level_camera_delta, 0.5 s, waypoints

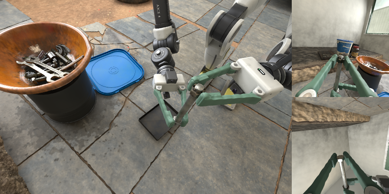R 117 368 168, 8 -4 -100, 100 2 8, 21. L 127 227 170, -95 -3 -31, -31 2 95, 23. Camera 747, 7 83 55, 100 -8 0

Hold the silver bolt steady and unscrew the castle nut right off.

R499500501500500500480 L500500500499500500477
